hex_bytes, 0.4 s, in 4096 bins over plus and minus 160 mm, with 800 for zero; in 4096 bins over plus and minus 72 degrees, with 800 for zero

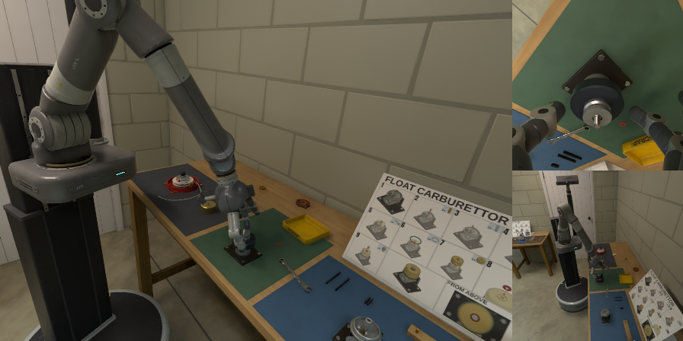R 2 484 690, 31 95 -1, 10 -3 99, 84, tips 0 -55 176, 30 107 170, 0 52 178, -30 111 168. Base. Camera 1418, 3 37 93, 100 -8 0

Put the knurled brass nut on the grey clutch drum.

7279F95FE8087DD776AB78008C68028008587C18007338018008467C7800800800
